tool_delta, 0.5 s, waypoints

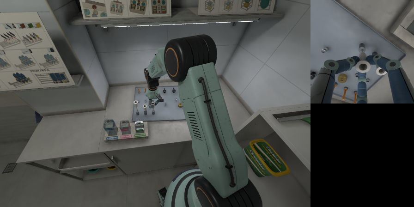R -15 621 528, 0 100 -1, -99 0 -11, 15, tips 0 -15 146, 15 8 146, -13 7 146. Base. Camera 1561, 0 76 65, 100 0 0

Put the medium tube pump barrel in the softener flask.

R500500480500500500485t500509495i487492493m514493493 B500500500
